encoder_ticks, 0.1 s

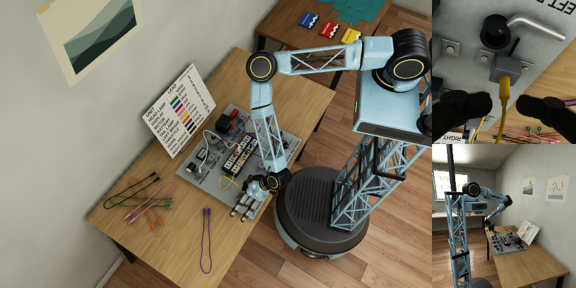R joints -4 100 41 106 -145 69 51, 519 348 76, 50 0 -87, 1 100 0, 24, tips 0 -24 158, 30 124 157, 0 23 160, -30 124 158. Torso joints 942. Base. Camera 468 1057 1657, 13 -51 -85, -97 -26 0
2000,3187,2509,3249,393,2830,2624,24,0,-24,158,30,124,157,0,23,160,-30,124,158,942,0,0,2048

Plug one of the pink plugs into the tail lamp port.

2003,3153,2541,3289,464,2857,2583,23,0,-24,158,30,125,158,0,23,160,-30,124,158,943,0,0,2048
